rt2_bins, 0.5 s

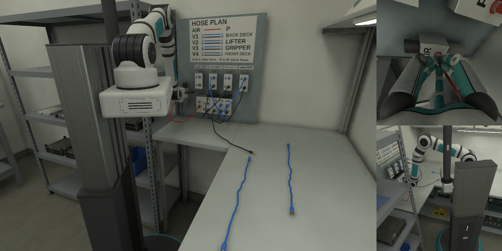R 197 704 191, 18 94 -27, -69 -8 -72, 10, tips 0 -13 146, 13 -4 147, 7 10 146, -8 11 147, -12 -4 147. Base. Camera 224 -713 530, 1 93 -37, 100 -2 -2

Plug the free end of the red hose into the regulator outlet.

0 131 133 129 128 128 128 255 128 128 128 128 128 128 128 128 129 128 128 128 128 128 128 128 128 128
